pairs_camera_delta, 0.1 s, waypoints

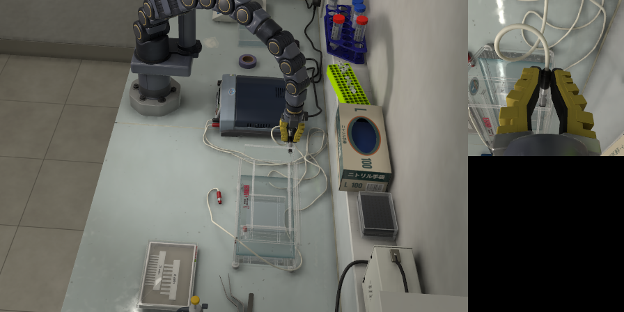R 151 -54 1675, -4 71 70, 100 7 -2, 5. Camera 2105, 4 -71 -70

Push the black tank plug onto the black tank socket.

position x=-1 y=+8 z=-7 rotation rx=-0.1 ry=-0.5 rz=-0.3 grip=-4
